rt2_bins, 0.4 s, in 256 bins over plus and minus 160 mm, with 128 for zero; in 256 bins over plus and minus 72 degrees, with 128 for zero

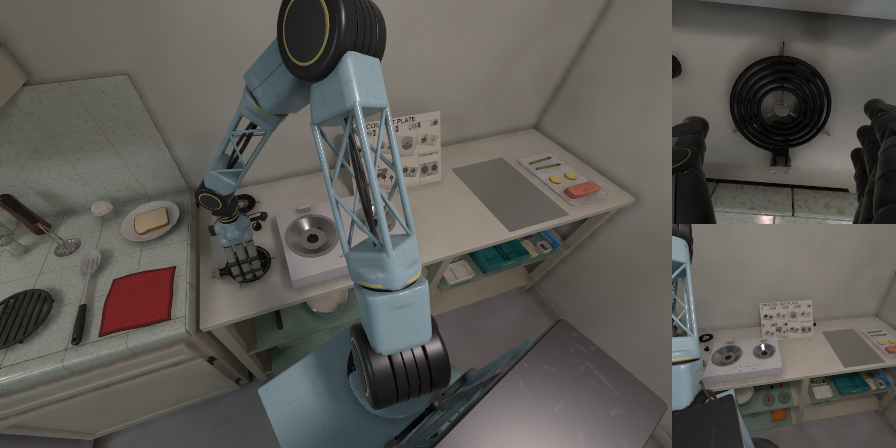R 602 125 91, 2 0 -100, -97 24 -2, 152, tips 0 -93 175, 30 91 178, 0 91 178, -30 91 178. Camera 6 160 841, 54 -36 -76, -55 -83 0

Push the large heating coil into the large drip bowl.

0 129 131 119 128 129 131 0 128 128 128 128 128 128 128 128 128 128 128 128
